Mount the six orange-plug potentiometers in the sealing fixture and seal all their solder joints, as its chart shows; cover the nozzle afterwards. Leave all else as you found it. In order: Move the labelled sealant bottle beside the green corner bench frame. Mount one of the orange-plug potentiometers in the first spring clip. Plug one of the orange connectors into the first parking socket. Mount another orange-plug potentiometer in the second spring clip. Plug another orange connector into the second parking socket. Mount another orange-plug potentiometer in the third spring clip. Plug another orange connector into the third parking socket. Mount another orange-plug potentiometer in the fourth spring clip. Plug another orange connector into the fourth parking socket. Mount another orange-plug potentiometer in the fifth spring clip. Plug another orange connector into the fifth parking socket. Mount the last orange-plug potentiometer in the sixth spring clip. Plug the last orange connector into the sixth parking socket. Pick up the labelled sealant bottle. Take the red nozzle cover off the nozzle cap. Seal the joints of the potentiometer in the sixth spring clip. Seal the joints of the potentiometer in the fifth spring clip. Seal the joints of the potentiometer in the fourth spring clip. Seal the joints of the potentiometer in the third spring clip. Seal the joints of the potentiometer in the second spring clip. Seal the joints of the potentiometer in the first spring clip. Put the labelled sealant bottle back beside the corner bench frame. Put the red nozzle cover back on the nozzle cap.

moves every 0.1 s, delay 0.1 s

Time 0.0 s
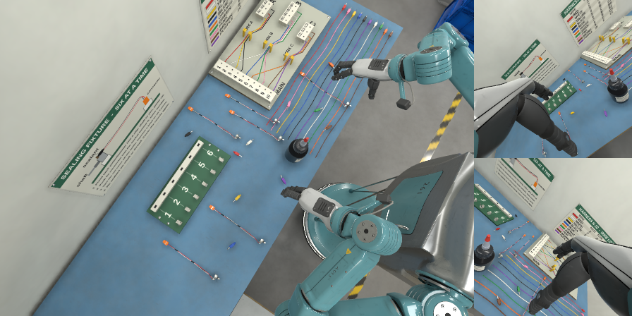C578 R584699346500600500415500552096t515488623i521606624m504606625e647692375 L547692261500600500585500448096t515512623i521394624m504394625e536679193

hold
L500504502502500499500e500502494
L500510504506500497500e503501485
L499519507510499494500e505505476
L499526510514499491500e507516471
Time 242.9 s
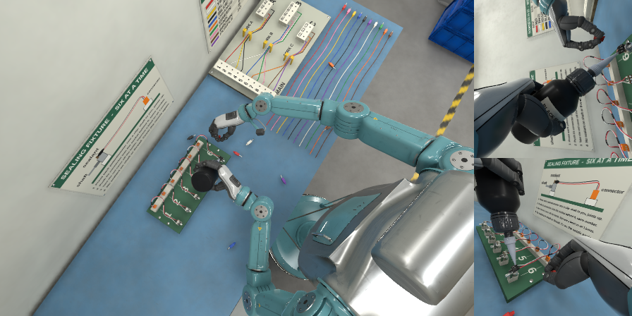C578 R484767324472587459404473509002t515536624i521549624m505557626e586714325 L472739283406535500517545413043t515476624i521413625m504423626e520747191

L494491489
L489493481
L486498476e489491476
L488503481e491492479
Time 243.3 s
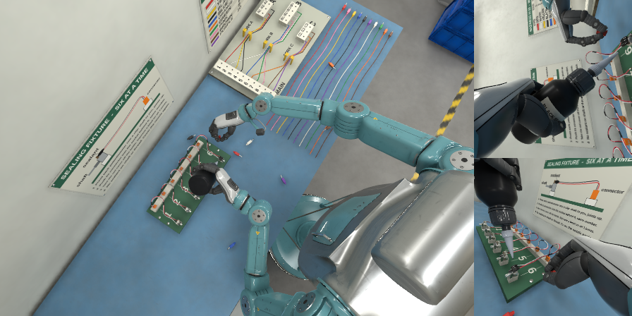C578 R484767324472587458404473509002t515536624i521549624m505557626e586714325 L469737278407536500518545413043t515476624i521413625m504423626e517744184

Ri500499500 L493507489e497496487
L497506495500499500500e500499495
Rt500506498m500494497
hold
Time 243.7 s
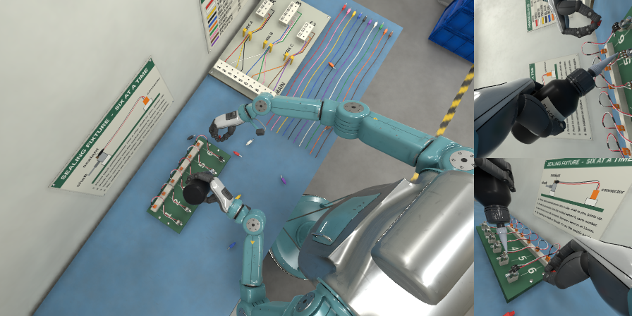C578 R484767324472587459404473509002t515536624i521549624m505557626e587714326 L466739273406535499518545413043t515476624i521413625m504423626e516743180

hold
hold
Rt499504499
hold
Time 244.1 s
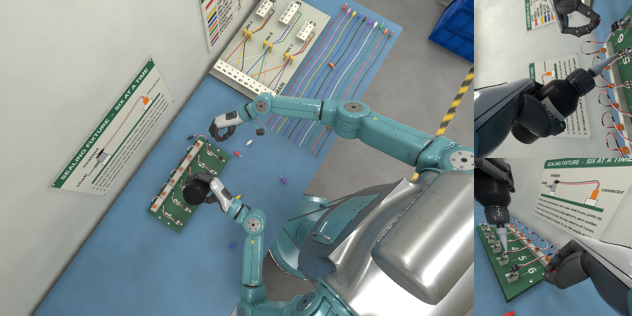C578 R484767324472587459404473509001t515536624i521549624m504556626e587714326 L466739273406535499518545413043t515476624i521413625m504423626e516743180

hold
hold
hold
hold
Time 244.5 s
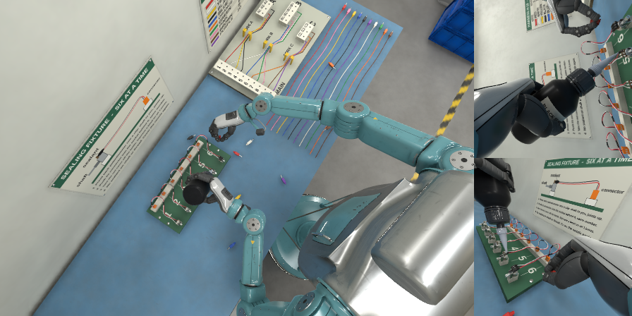C578 R484767324472587459404473509002t515536624i521549624m504556626e587714326 L466739273406535499518545413043t515476624i521413625m504423626e516743180

hold
hold
hold
hold
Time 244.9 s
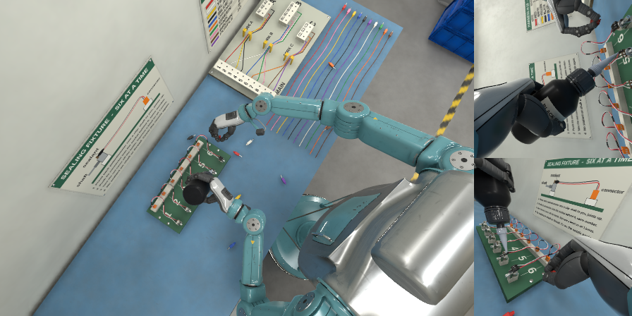C578 R484767324472587459404473509002t515536624i521549624m504556626e587714326 L466739273406535499518545413043t515476624i521413625m504423626e516743180

hold
hold
hold
hold
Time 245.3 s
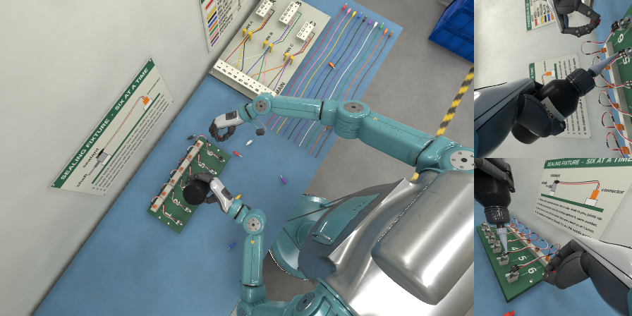C578 R484767324472587459404473509002t515536624i521549624m504556626e587714326 L466739273406535499518545413043t515476624i521413625m504423626e516743180

hold
hold
hold
L499499498
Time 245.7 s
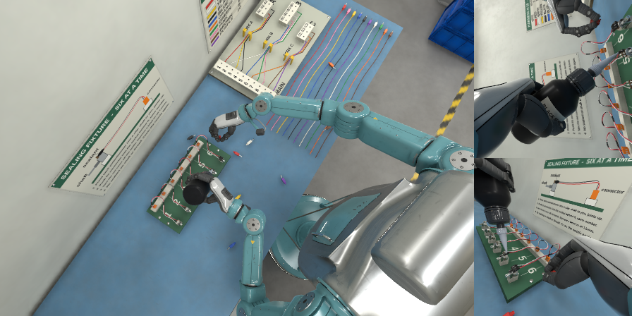C578 R484767324472587459404473509002t515536624i521549624m504556626e587714326 L466739273406535499518545413043t515476624i521413625m504423626e516743180

L498499497
L498499497
hold
hold
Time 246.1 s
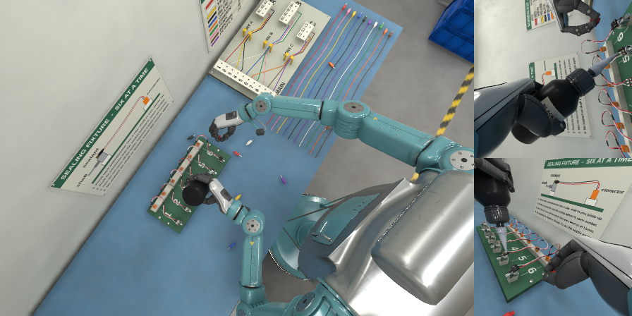C578 R484767324472587459404473509002t515536624i521549624m504556626e587714326 L465739272406535499518545413043t515476624i521413625m504423626e516743179

Lt502473492i498511500m502512496
hold
hold
Lt502471491
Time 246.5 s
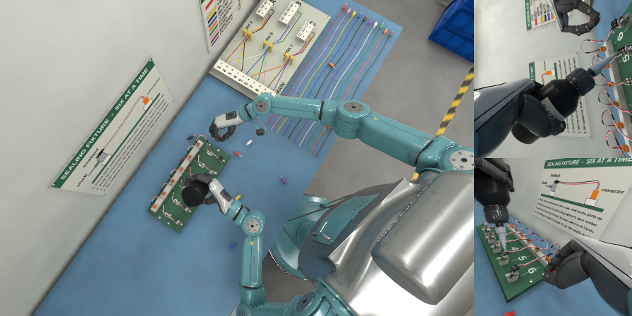C578 R484767324472587459404473509002t515536624i521549624m504556626e587714326 L465739272406535499518545413043t515476624i521414625m505422626e516743179

hold
hold
hold
hold
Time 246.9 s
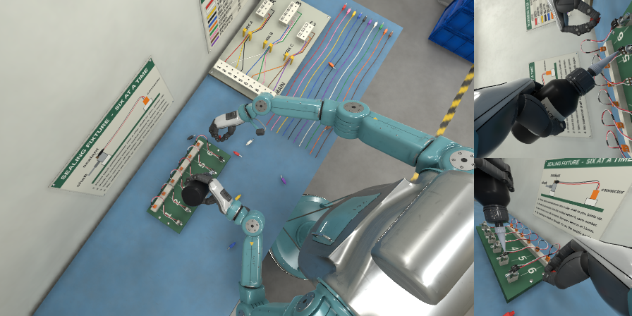C578 R484767324472587459404473509002t515536624i521549624m504556626e587714326 L465739272406535499518545413043t515476624i521414625m505422626e516743179

hold
Rt499505499m500496498
hold
hold
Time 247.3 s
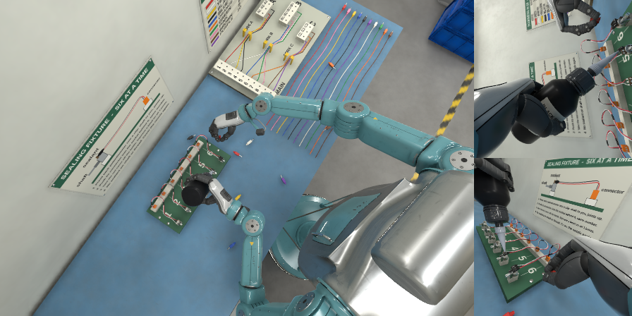C578 R484767324472587459404473509002t515536624i521549624m504556626e587714326 L465739272406535499518545413043t515476624i521414625m505422626e516743179

hold
hold
hold
hold
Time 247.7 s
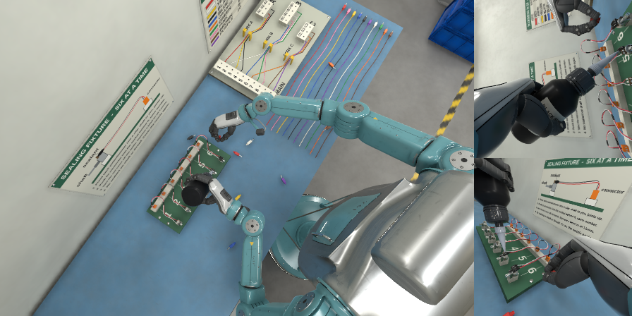C578 R484767324472587459404473509002t515536625i521549624m504557626e587714326 L465739272406535499518545413043t515476624i521414625m505422626e516743179

hold
hold
hold
hold
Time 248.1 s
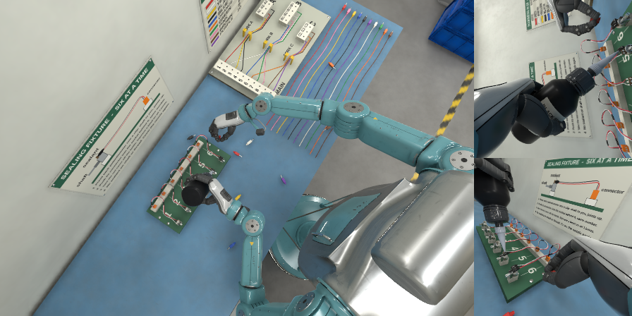C578 R484767324472587459404473509002t515536625i521549624m504557626e587714326 L465739272406535499518545413043t515476624i521414625m505422626e516743179

hold
L499500498
L498500496
hold
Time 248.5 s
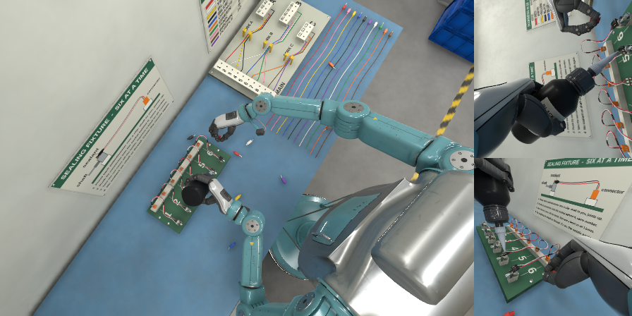C578 R484767324472587459404473509002t515536625i521549624m504557626e587714326 L465739272406535499518545413043t515476624i521414625m505422626e516742178

hold
hold
hold
hold
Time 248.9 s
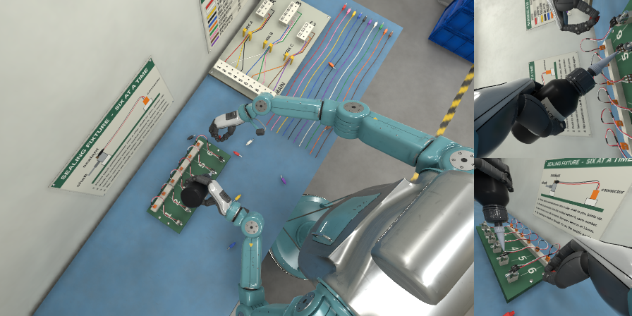C578 R484767324472587459404473509002t515536625i521549624m504557626e587714326 L465739271406535499518545413043t515476624i521414625m505422626e516742178

hold
hold
hold
hold
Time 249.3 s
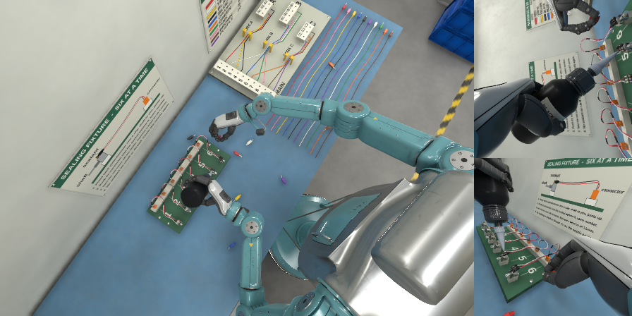C578 R484767324472587459404473509002t515536625i521549624m504557626e587714326 L465739271406535499518545413043t515476624i521414625m505422626e516742178

hold
hold
hold
hold
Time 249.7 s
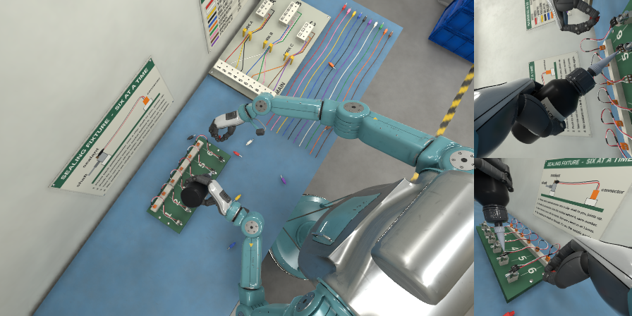C578 R484767324472587459404473509002t515536625i521549624m504557626e587714326 L465739271406535499518545413043t515476624i521414625m505422626e516742178

hold
hold
hold
hold
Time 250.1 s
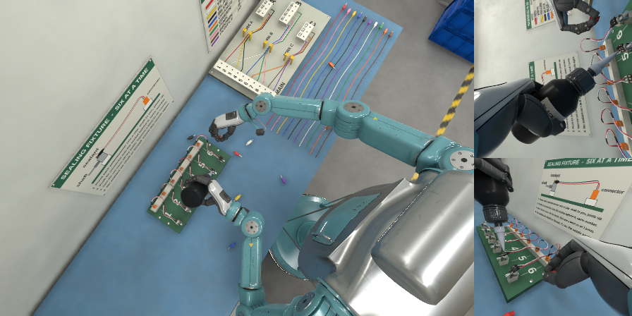C578 R484767324472587459404473509002t515536625i521549624m504557626e587714326 L465739271406535499518545413043t515476624i521414625m505422626e516742178

hold
hold
hold
Lt503472491i500511500m500513495
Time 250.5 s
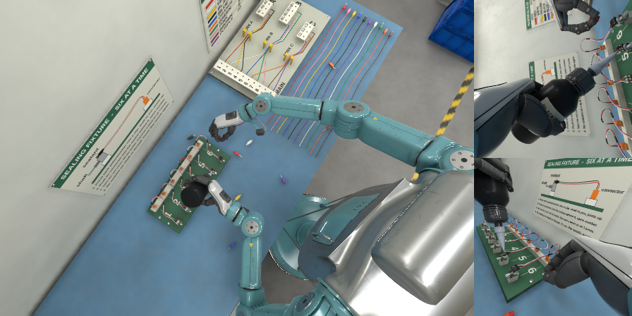C578 R484767324472587459404473509002t515536625i521549624m504557626e587714326 L465739271406535499518545413043t515476624i521414625m505422626e516742178

Rt498505498
hold
hold
L499499500
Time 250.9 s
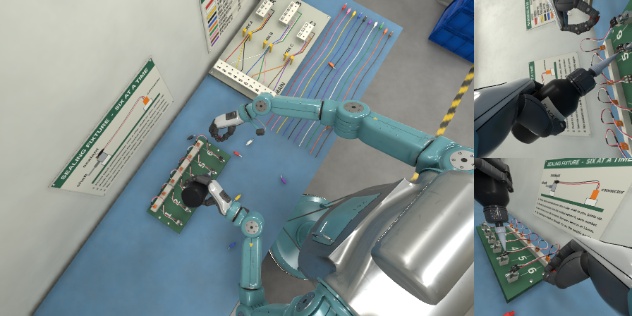C578 R484767324472587459404473509002t515536624i521549624m504557626e587714326 L465739271406535499518545413043t516476624i522414625m505422625e516742178

L497499501
hold
hold
hold
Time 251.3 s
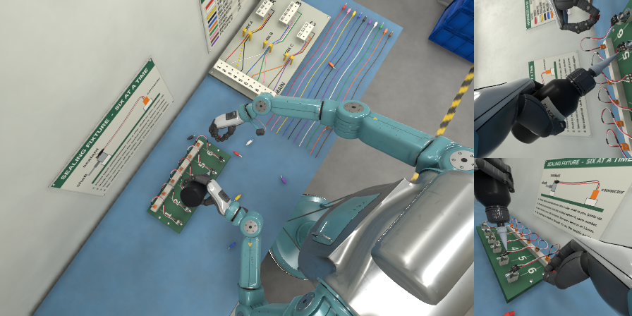C578 R484767324472587459404473509002t515536624i521549624m504557626e587714326 L464739272406535499518545413043t516475624i522414625m505422625e515742178

hold
hold
hold
hold
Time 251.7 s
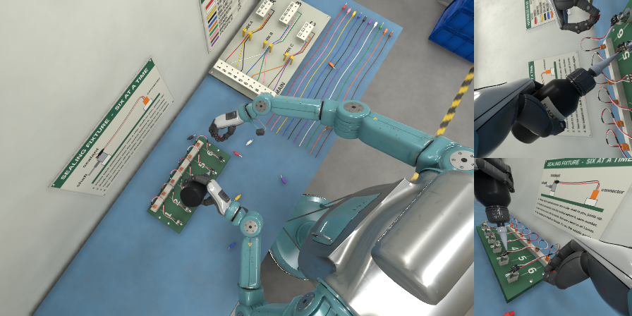C578 R484767324472587459404473509002t515536624i521549624m504557626e587714326 L464739272406535499518545413043t516475624i522414625m505422625e515742178

hold
hold
hold
hold
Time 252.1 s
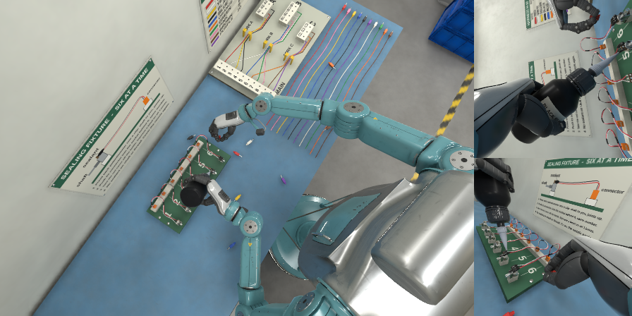C578 R484767324472587459404473509002t515536624i521549624m504557626e587714326 L464739272406535499518545413043t516475624i522414625m505422625e515742178

hold
hold
hold
L501498500
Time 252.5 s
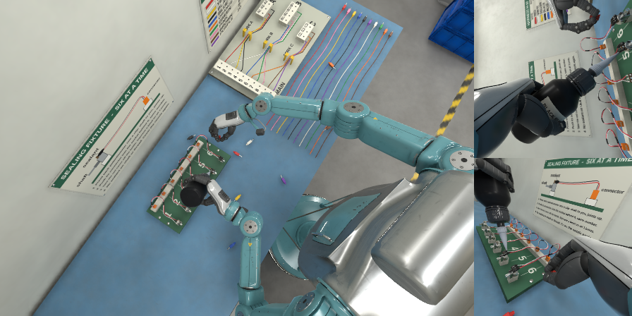C578 R484767324472587459404473509002t515536624i521549624m504557626e587714326 L464739272406535499518545413043t516475624i522414625m505422625e515742178

L502498500
L503498500
L503498500
hold
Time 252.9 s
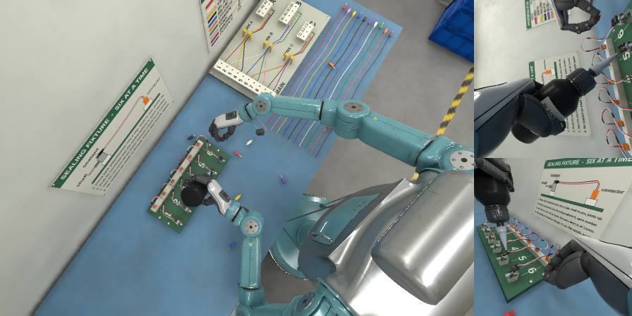C578 R484767324472587459404473509002t515536624i521549624m504557626e587714326 L464739272406535499518545413043t516475624i522414625m505422625e516742179

hold
hold
hold
hold
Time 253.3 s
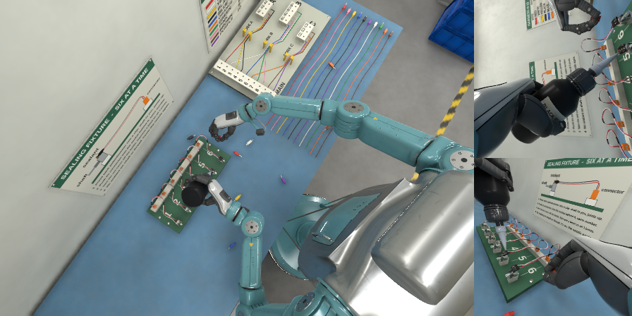C578 R484767324472587459404473509002t515536624i521549624m504557626e587714326 L465738272406535499518545413043t516475624i522414625m505422625e516742179

L501499500
L502499501
L502499502
L502499503
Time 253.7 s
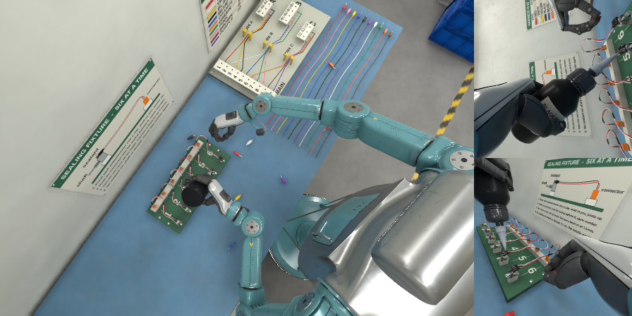C578 R484767324472587459404473509002t515536624i521549624m504557626e587714326 L465738272406535499518545413043t516475624i522414625m505422625e516743179

hold
hold
hold
hold
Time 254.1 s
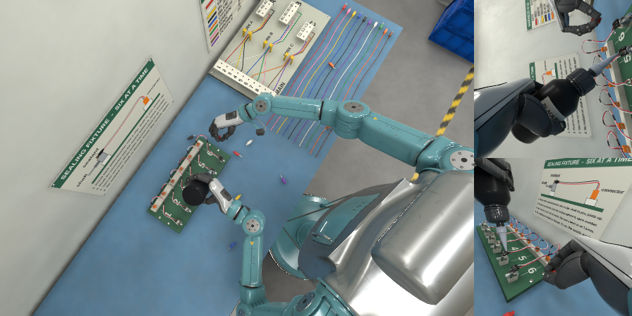C578 R484767324472587459404473509002t515536624i521549624m504557626e587714326 L465738273406535499518545413043t516475624i522414625m505422625e516743180

hold
hold
hold
hold
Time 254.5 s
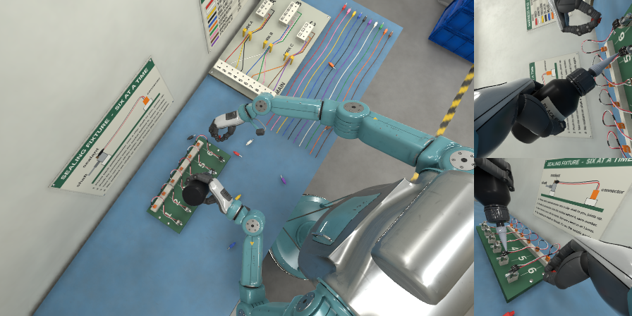C578 R484767324472587459404473509002t515536624i521549624m504557626e587714326 L465738273406535499518545413043t516475624i522414625m505422625e516743180

Rt500505499
hold
hold
hold
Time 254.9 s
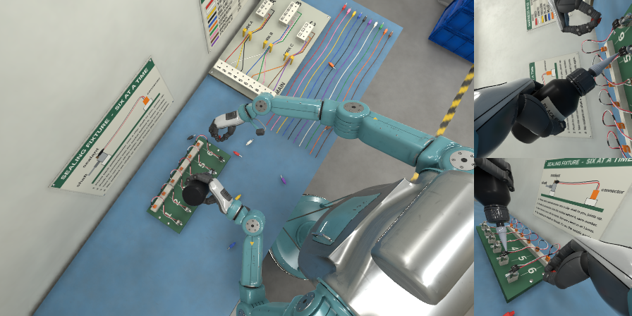C578 R484767324472587459404473509001t515536624i521549624m504557626e587714326 L465738273406535499518545413043t516475624i522414625m505422625e516743180

hold
hold
hold
hold
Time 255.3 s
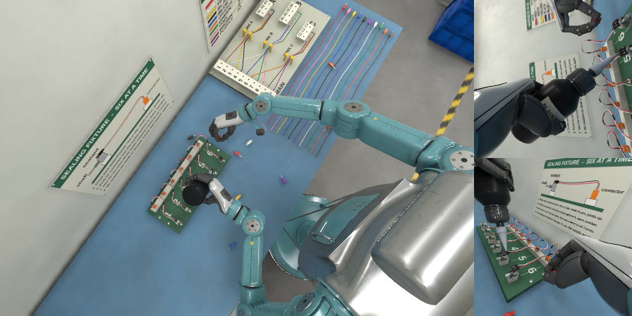C578 R484767324472587459404473509001t515536624i521549624m504557626e587714326 L465738273406535499518545413043t516475624i522414625m505422625e516743180

hold
hold
hold
hold
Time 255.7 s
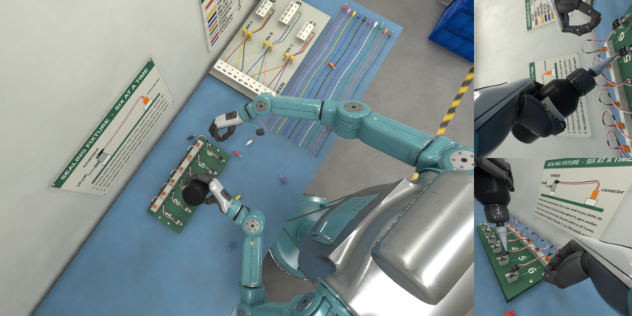C578 R484767324472587459404473509001t515536624i521549624m504557626e587714326 L465738273406535499518545413043t516475624i522414625m505422625e516743180

hold
hold
L500497499
L498495497
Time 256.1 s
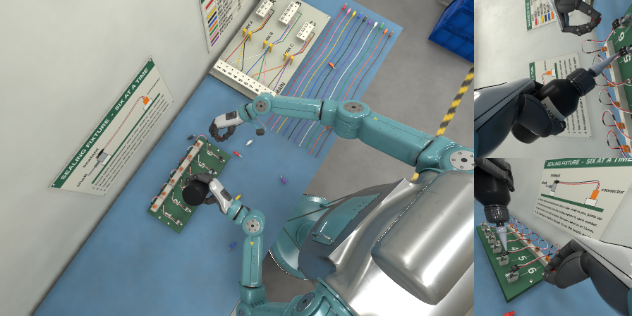C578 R484767324472587459404473509001t515536624i521549624m504557626e587714326 L465738273406535499518545413043t516475624i522414625m505422625e516743180

L496494493
L493494489
L491496486
L490498484
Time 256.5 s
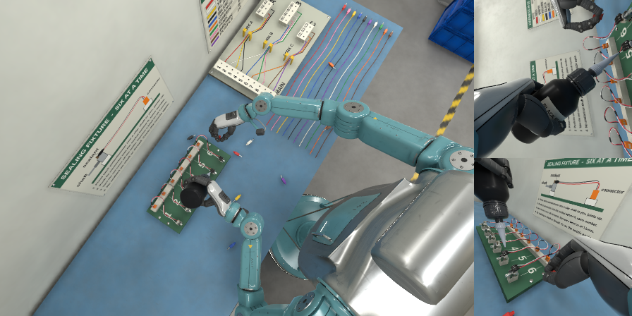C578 R484767324472587459404473509001t515536624i521549624m504557626e587714326 L464737270406535499518545413043t516475624i522414625m505422625e515741177

L490501484
L491502486
L494504490
L497504494
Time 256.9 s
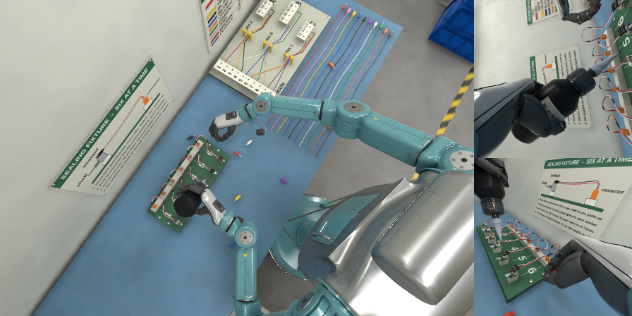C578 R484767324472587458404473509001t515536624i521549624m504557626e587714326 L460737263406535499518545413043t516475624i522414625m505422625e513738170

L499503497
L500501499
L500500500
hold
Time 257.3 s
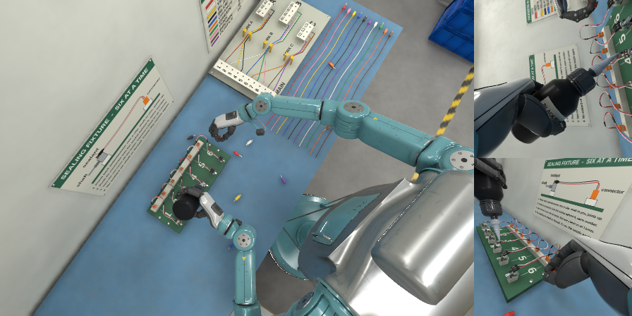C578 R484767324472587459404473509001t515536624i521549624m504557626e587714326 L459738262406535499518545413043t516475624i522414625m505422625e514737168

hold
hold
hold
hold
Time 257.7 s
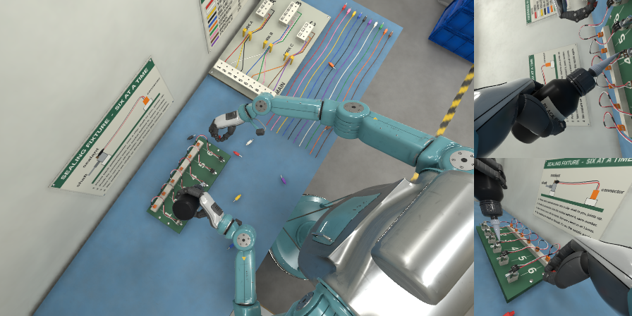C578 R484767324472587459404473509001t515536624i521549624m504557626e587714326 L459738262406535499518545413043t516475624i522414625m505422625e514737168

hold
hold
L501499500
hold
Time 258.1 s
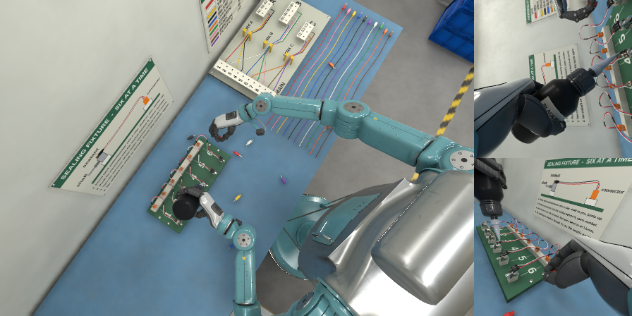C578 R484767324472587459404473509001t515536624i521549624m504557626e587714326 L459738262406535499518545413043t516475624i522414625m505422625e514737168

hold
hold
hold
hold
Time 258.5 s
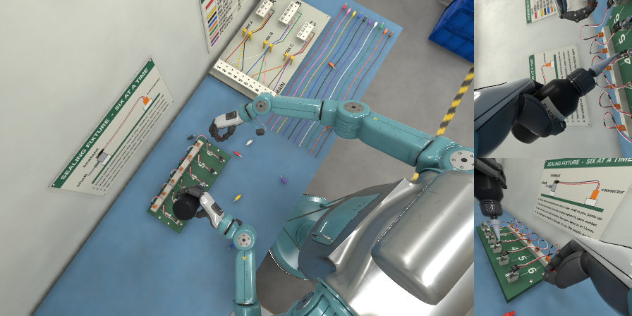C578 R484767324472587459404473509001t515536624i521549624m504557626e587714326 L459738262406535499518545413043t516475624i522414625m505422625e514737168

hold
hold
L499499499
hold
